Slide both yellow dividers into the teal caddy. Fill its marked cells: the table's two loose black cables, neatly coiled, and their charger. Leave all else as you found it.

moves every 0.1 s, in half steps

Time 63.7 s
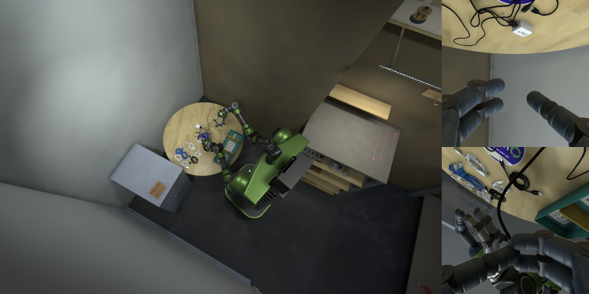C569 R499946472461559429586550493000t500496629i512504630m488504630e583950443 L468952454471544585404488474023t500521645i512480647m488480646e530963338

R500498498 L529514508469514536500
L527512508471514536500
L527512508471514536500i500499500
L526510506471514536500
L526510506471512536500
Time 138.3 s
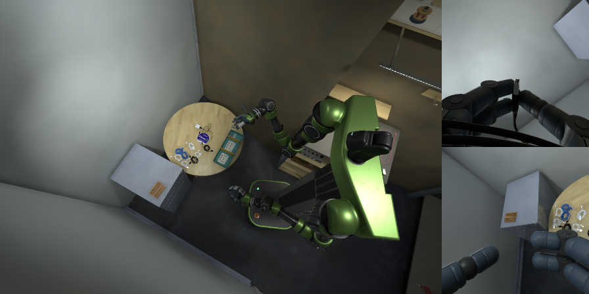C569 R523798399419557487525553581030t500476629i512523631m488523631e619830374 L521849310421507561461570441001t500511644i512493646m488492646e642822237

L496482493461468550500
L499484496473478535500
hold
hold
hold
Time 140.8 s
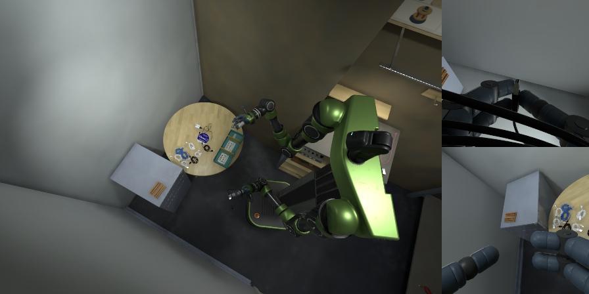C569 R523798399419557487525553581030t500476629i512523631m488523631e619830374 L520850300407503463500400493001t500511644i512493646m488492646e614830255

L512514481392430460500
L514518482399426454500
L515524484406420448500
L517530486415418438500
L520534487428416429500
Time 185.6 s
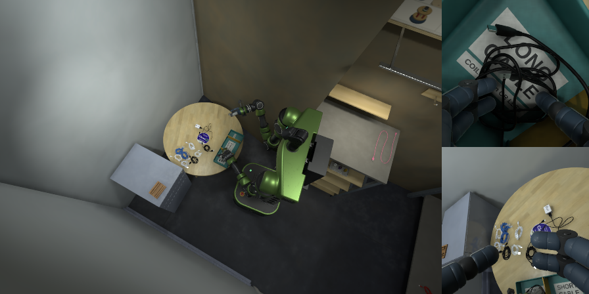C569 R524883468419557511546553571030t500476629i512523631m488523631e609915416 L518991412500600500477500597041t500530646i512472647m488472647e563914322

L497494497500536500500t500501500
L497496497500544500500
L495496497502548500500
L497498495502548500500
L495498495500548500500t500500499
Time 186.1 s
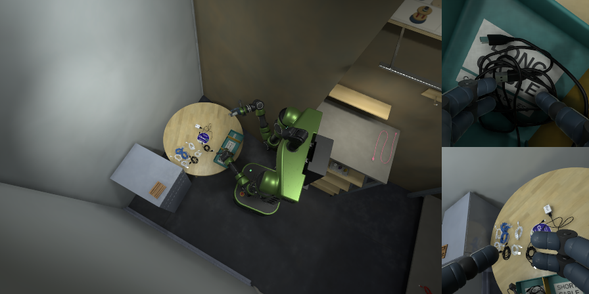C569 R524883468419557511546553571030t500476629i512523631m488523631e609915416 L517991412500600500505500600042t500530645i512472647m488472647e561913323

L497498497500548500500t500499500
L495498497500548500500
L497498497500548498500t500499500i500502500m500501500
L497498497500548498500t500495499i500505499m500505499
L497498497500548500500t500494499i500506499m500506499
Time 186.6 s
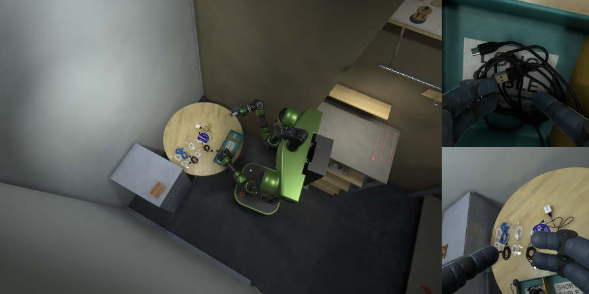C569 R524883468419557511546553571030t500476629i512523631m488523631e609915416 L516991411500600500542500591036t500527645i512474646m488474646e558912327

L497500495500548500500t500497499i500504499m500504499
L497500495500548500500t500499500m500502500
L495498497500548500500t500505501i500496501m500496501
L497498495500548500500
L495498497500548500500
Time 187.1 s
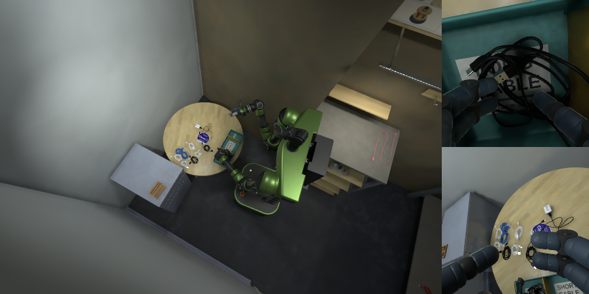C569 R524883468419557511546553571030t500476629i512523631m488523631e609915416 L516991410500600500571500570038t500529645i512473647m488474647e553911331

L497498495500548498500
L495498497500548498500
L497498495500548500500
L497498497500548500500
L497500495500548500500i500500499
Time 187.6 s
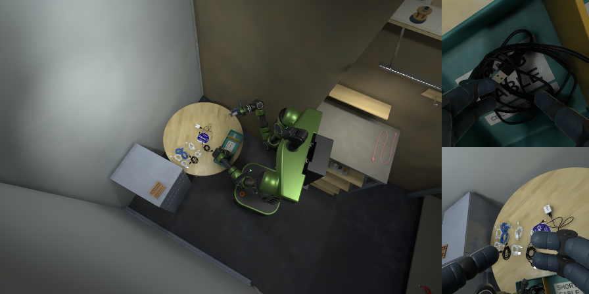C569 R524883468419557511546553571030t500476629i512523631m488523631e609915416 L515991410500600500591500542040t500529645i512472647m488473647e549908336

L497498497500548500500
L499500496500548500500
L500498498500548500500
L500498498500548500500
L500498500500548500500
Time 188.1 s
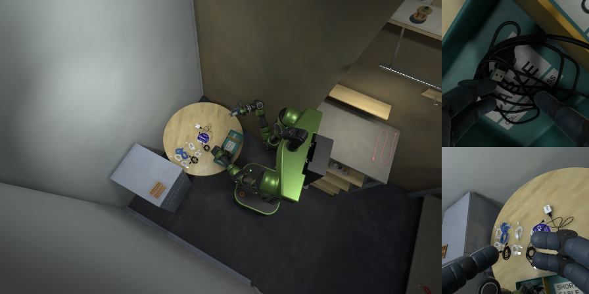C569 R524883468419557511546553571030t500476629i512523631m488523631e609915416 L514991410500600501600500508040t500529645i512472646m488473647e545905342

L502498500498548500500
L500498500498548500500
L501498498500548500500
L500498498500548500500
L501498498500548500500
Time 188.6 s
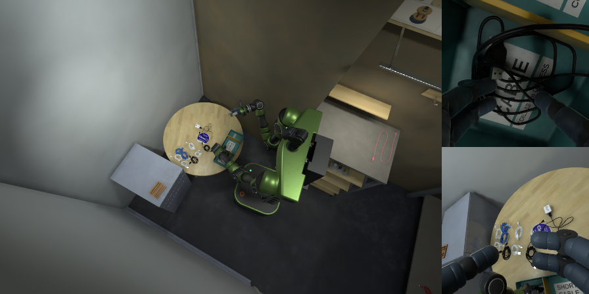C569 R524883468419557511546553571030t500476629i512523631m488523631e609915416 L514991409500600500596500473040t500529645i512472646m488473647e543902348

L500498500500548500500
L502498500500548500500i500500501
L501500498500548500500
L502498500500548500500m500499500
L502498500500548500500
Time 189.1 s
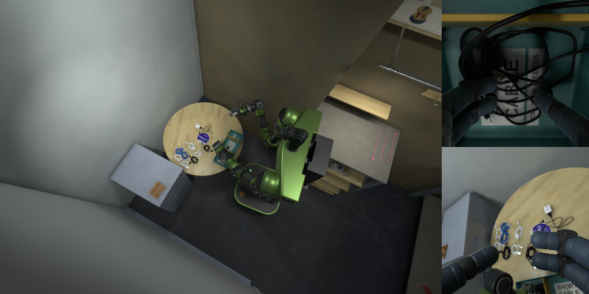C569 R524883468419557511546553571030t500476629i512523631m488523631e609915416 L514991410500600501581500441040t500529645i512472647m488473646e542899353

L502498500500548500500
L500498500500540500500
L500498498500526500500
hold
hold
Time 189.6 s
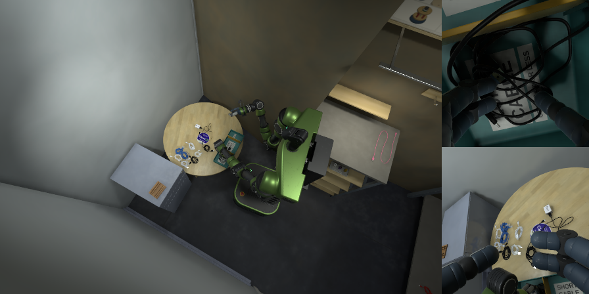C569 R524883468419557511546553571030t500476629i512523631m488523631e609915416 L514991410501600500566500425040t500529645i512472647m488472646e542898355

hold
L501484498512500507500
L501466498524500515500
L504450493536500520500
L504440493540500523500
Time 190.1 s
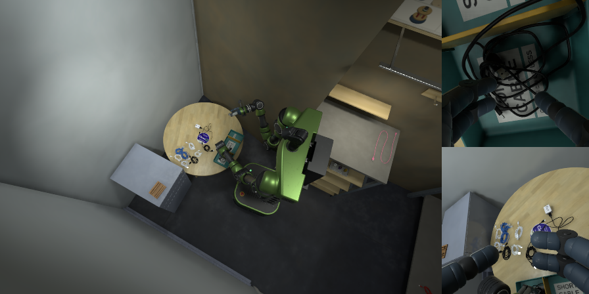C569 R524883468419557510546553571030t500476629i512523631m488523631e609915416 L514986410494599511566512426040t500529645i512472647m488472647e548905346

L504442493541502525500
L503446493539508526500
R500498500 L503458495533520527500
L503470493525530529500
L501480494518538533500
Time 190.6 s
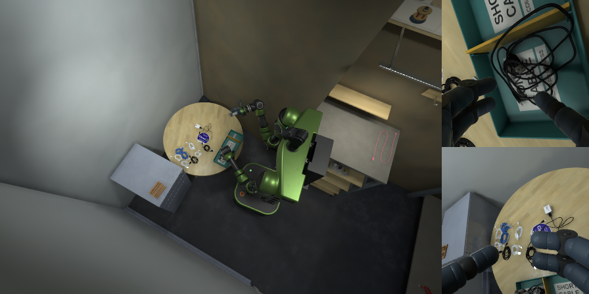C569 R524883468419557511546553571030t500476629i512523631m488523631e609915417 L514976409478590539551544426040t500529645i512472647m488472647e560913327

L501486494515542536500
L500486492511542537500
L500486490509542537500
L500484490507542537500
L499484488503542538500
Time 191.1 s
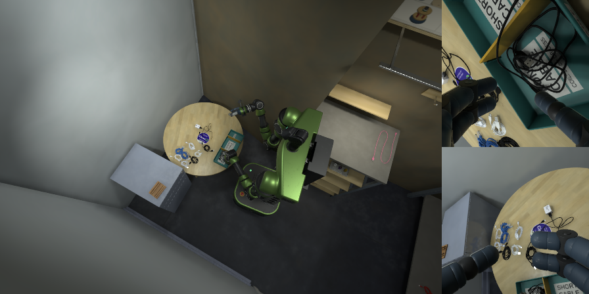C569 R524883468419557511546553571030t500476629i512523631m488523631e609915417 L514973408471580553513558420040t500529645i512472647m488472647e566915317

L499484488499542539500
L499484486495542538500
L496484484490542537500
L496484482487542534500
L493484481484542535500
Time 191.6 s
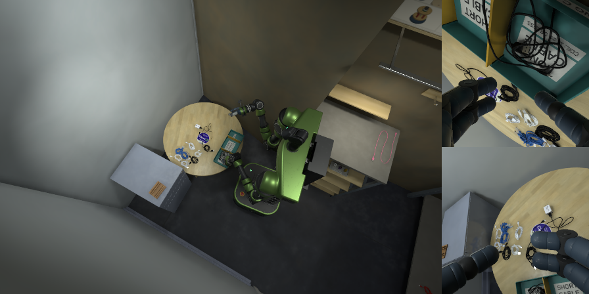C569 R524883468419557511546553571030t500476629i512523631m488523631e609915417 L513970406468575558477553419040t500529645i512472647m488472647e570915309

L493482481483540533500
L493482479481540533500
L495482479483540533500
L493484477483540533500
L492484473483540533500
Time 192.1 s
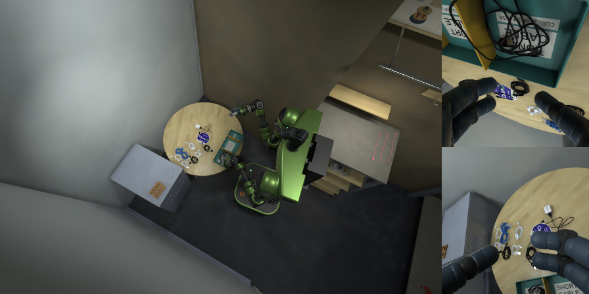C569 R524883468419557511546553571030t500476629i512523631m488523631e609915417 L511966401468574558440531427040t500529645i512472647m488472647e573915302

L492484473483540533500
L491484471483540533500
L491482471483540533500
L491484469483540533500
L490484467483540533500
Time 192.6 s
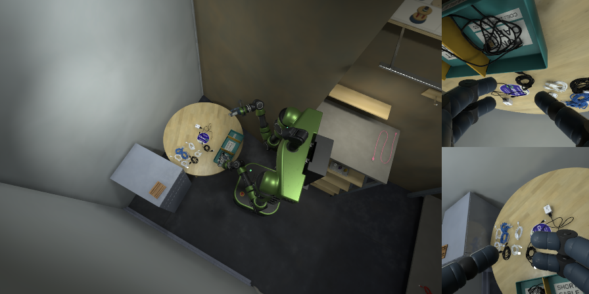C569 R524883468419557511546553571030t500476629i512523631m488523631e609915417 L509963395468574558416506446040t500529645i512472647m488472647e576914294

L490484467483540531500
L492486473487530524500
L496492484
hold
L501498498500500502500
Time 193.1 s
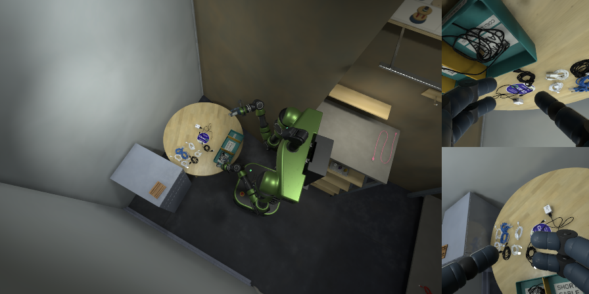C569 R524883468419557511546553571030t500476629i512523631m488523631e609915417 L508961391468575558409491460040t500529645i512472647m488472647e580912289

hold
hold
Rt500499501i500501501m500501501
Rt500490509i500510508m500509508
Rt500472517i500528516m500527516 L500500500
Rt500460515i500542515m500541515
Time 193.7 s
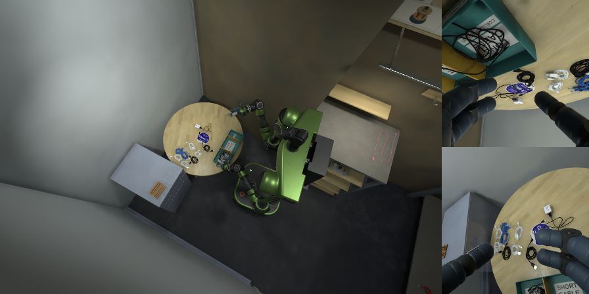C569 R524883468419557511546553571051t500465639i512533640m488533640e609915417 L508961391467574558409491460040t500529645i512472647m488472647e580912289

Rt500461507i500536508m500536508
Rt500476500i500521501
Rt500488498i500511498m500512498
Ri500506499
hold
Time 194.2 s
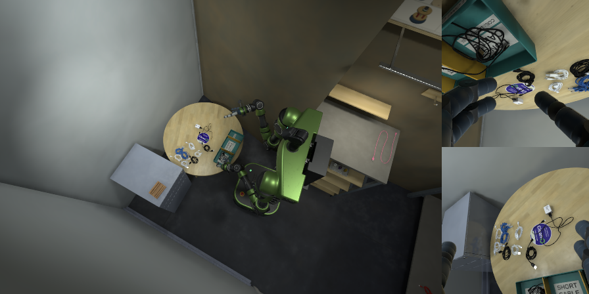C569 R524883468419557511546553571126t500426646i512572647m488572647e609915417 L508961391467574558409491460040t500529645i512472647m488472647e580912289

R497502503506500501500t500507500i500493500m500494500 L502506491503502495500t500499500m500501500
R480514513524500496500t500512500i500488500m500488500 L504522474508504484500
R464524523540498495500t500512500i500489500m500488500 L504534456516504474500i500502499
R453532528552496494500t500511499i500490499m500490499 L504532448523504468500t500496499i500505499m500503499
R451532526554494493500t500511500i500489500m500489500 L504520446530502470500t500499500i500501500m500501500
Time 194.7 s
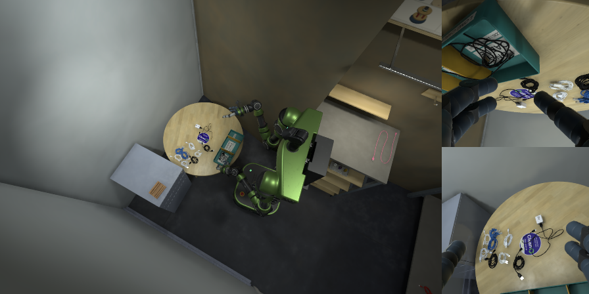C569 R519886472420556520547538580104t500439646i512560647m488560647e608915418 L508966386478573564408505462037t500528645i512474646m488473646e585911287

R452532524556492493500t500512500i500489500m500489500 L500504449536498477500t500496500i500503500m500503500
R453530519555488491500t500512500i500488500m500488500 L496492450539492484500t500500501i500501500m500500501
R454530513555486491500t500512500i500489500m500488500 L490480451541488490500i500499500
R452528507555484489500t500512500i500489500m500488500 L484470450540484497500i500499500m500501500
R453530503553482490500t500512500i500488500m500488500 L477462448539480501500m500501500
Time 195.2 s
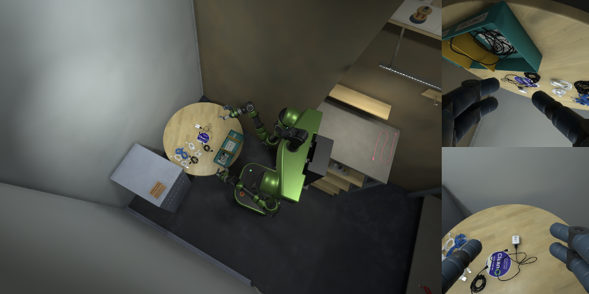C569 R509893476421550535541500591069t500457646i512543647m488542647e606914419 L507964376482556581411527462035t500526646i512475646m488474647e599907287

R454528498553480490500t500512500i500488500m500488500 L473460445538476505500t500499500i500501500
R455528494553478490500t500512500i500488500m500488500 L470456443537472508500m500501500
R456528488553476490500t500512500i500488500m500488500 L469456438533470511500t500498500m500501500
R459528483551474488500t500512500i500488500m500488500 L470456433529468512500t500499500i500501500
R460530479551472488500t500512500i500487500m500488500 L469458429528468514500t500498500m500501500
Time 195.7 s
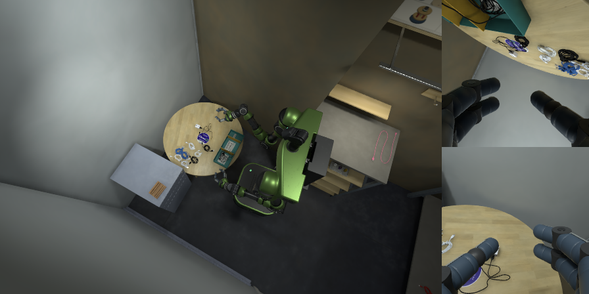C569 R499899475418541540524462589033t500475646i512526647m488525647e603914419 L501954364464532587418533454032t500525646i512476646m488476647e611904292

R461528474549470488500t500502499i500498499m500498499 L472458426524466515500t500499500i500501500m500501500
R463530472549470488500t500506498i500495498m500495498 L476464432522468513500i500501500
R464530469546468487500t500503500i500495500m500495500 L485476452
R465532465546468487500t500504500i500496500m500497500
R467532463544466487500t500505498i500496499m500496499
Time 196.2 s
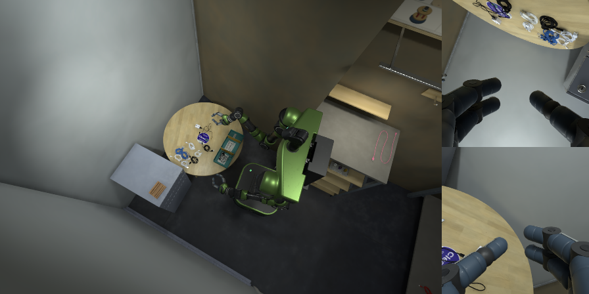C569 R490905470413536535501432573016t500483645i512517646m488516646e601914419 L496947353446518582425534443030t500524646i512477646m488477647e617901297

R468534460542466488500t500499500i500500501m500501500
R472534459542466486500t500502500i500498500m500498500
R473536457542464486500t500497502i500501501m500502501
R477538454540462486500t500502500i500498499m500498500
R479540454540462486500t500499500i500499500m500501500
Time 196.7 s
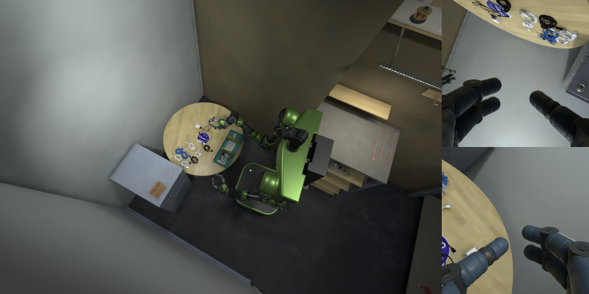C569 R484913461409535522478414546014t500484645i512515646m488516646e599914418 L495947352446518582425534443030t500524646i512477646m488477647e617901298

R483540453538462485500m500499500
R485540452538462485500t500499501
R487542452538462485500
R488544451538460485500
R492546450535460483500
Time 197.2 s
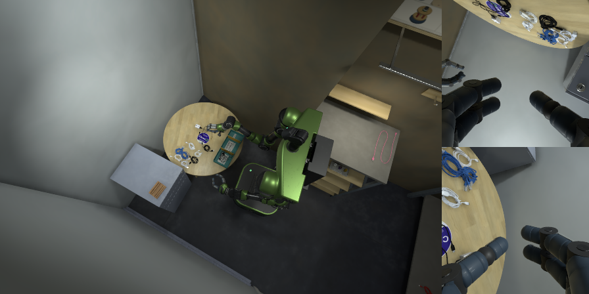C569 R480922450409540507461409512014t500484646i512515646m488515646e598914417 L495948352446518582425534443030t500524646i512477646m488477647e617901298

R495544452535460483500
R497546453533460484500
R499546453533460484500
R503548454533460482500
R506548455533458482500
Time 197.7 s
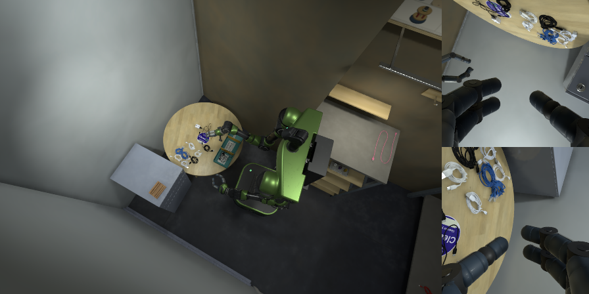C569 R479933440415551492451416477014t500484646i512515646m488515646e597914416 L495948352446518582425534443030t500524646i512477646m488477647e617901298

R510548456532458480500
R511548458530458480500
R513548458530458480500
R516548461530458480500
R518546463532458480500
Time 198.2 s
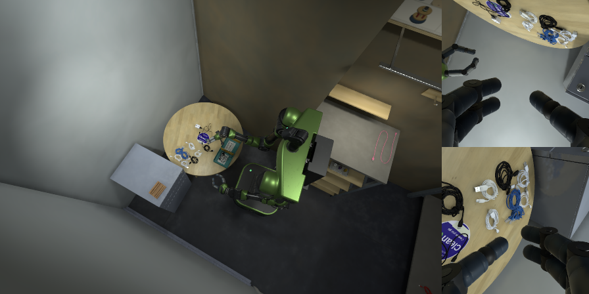C569 R482943431427566481453432444014t500484646i512515646m488515646e596914414 L495948352446518582425534443030t500524646i512477646m488477647e617901298

R521546466532458478500
R523546468530458479500
R526546469529456477500
R526546471529456477500
R528544473529456477500
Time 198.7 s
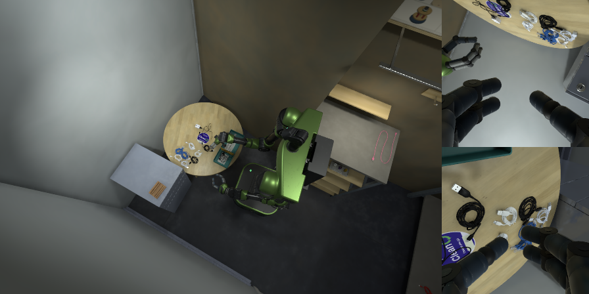C569 R487954424446581477466454418014t500484646i512515646m488515646e595913413 L495948352446518582425534443030t500524646i512477646m488477647e617901298

R529542477529458477500
R530540480529458475500
R531538482531458474500
R534536486531458474500
R534534488531458474500
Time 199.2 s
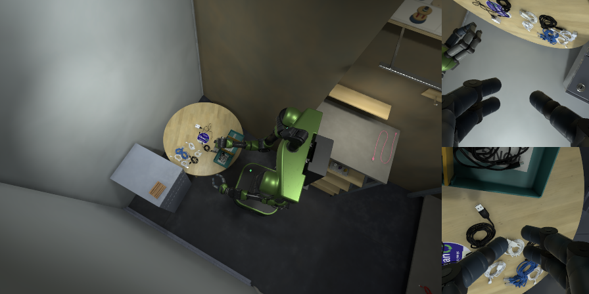C569 R493962420466592482485475404014t500484646i512515646m488515646e595913411 L495948352446518582425534443030t500524646i512477646m488477647e617901298

R535532490530458472500
R533530492530458470500
R534526494532458470500
R534522498532458470500
R533518500532458470500
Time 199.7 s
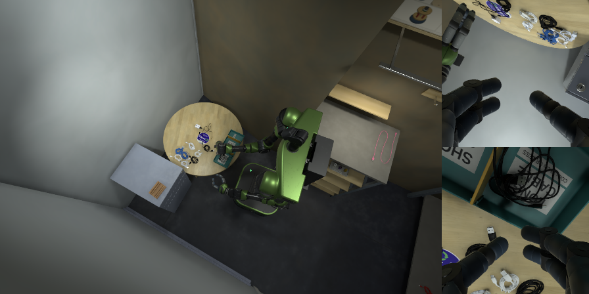C569 R501969419492600499516500401014t500484646i512515646m488515646e594913410 L495948352446518582425534443030t500524646i512477646m488477647e617901298

R531516501532458470500
R530512503533458467500
R530508503533460467500
R524504505530464470500
R515502503520478481500
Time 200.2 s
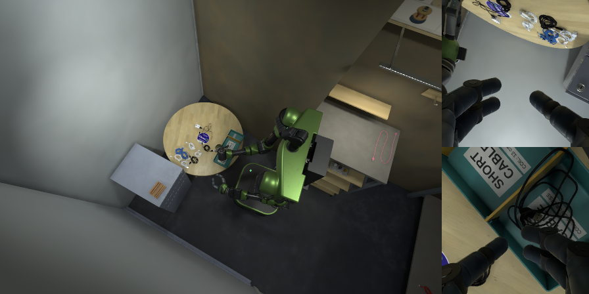C569 R507972420512597523546515412014t500484646i512515646m488515646e593913408 L495948352446518582425534443030t500524646i512477646m488477647e617901298

R509500502
hold
hold
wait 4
R500500502 L502498501
hold
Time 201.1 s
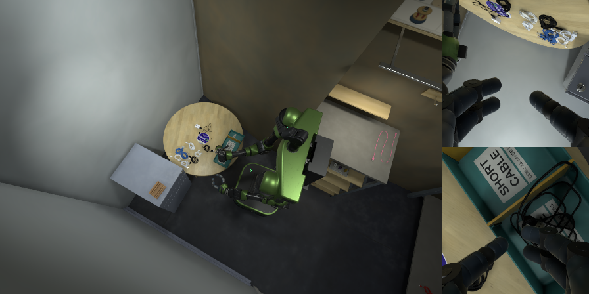C569 R508972421515595528550517415014t500484646i512515646m488515646e593913407 L495948352446518582425534443030t500524646i512477646m488477647e617901298

hold
hold
R503516503
R506532507
R507544511
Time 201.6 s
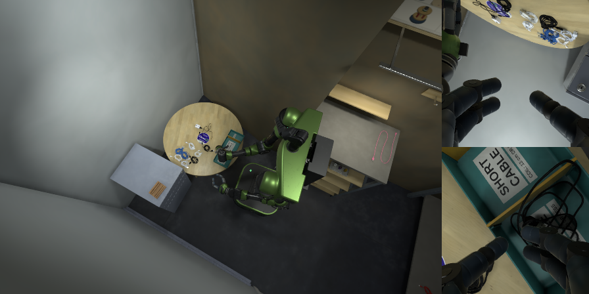C569 R508974421515595528550517415014t500484646i512515646m488515646e593913407 L496947353446518582425534443030t500524646i512477646m488477647e617901298

R507544511
R507540511
R506534509
R506522507
hold
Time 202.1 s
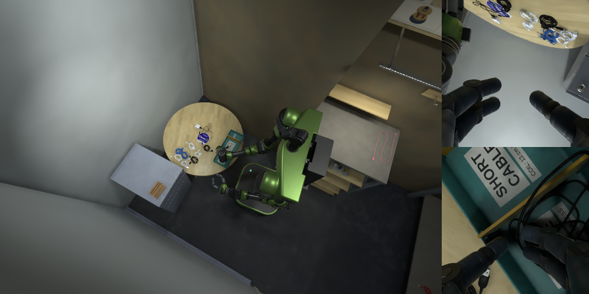C569 R510983423515595528550517415014t500484646i512515646m488515646e593913408 L496947353446518582425534443030t500524646i512477646m488477647e617901297

hold
Rt500505499i500496500m500497500
Rt500506499i500495500m500496500
Rt500506500
Rt500505500i500495500m500496500
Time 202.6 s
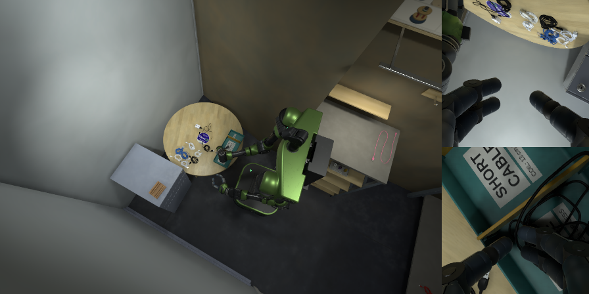C569 R510983424515595528550517415005t500489645i512511647m488512646e593913408 L496947353446518582425534443030t500524646i512477646m488477647e617901297

Rt500504500i500495500m500496500
Rt500505500i500495500m500496500
Rt500505500i500495500m500496500
Rt500505500i500494500m500496501
Rt500506499i500493499m500496500
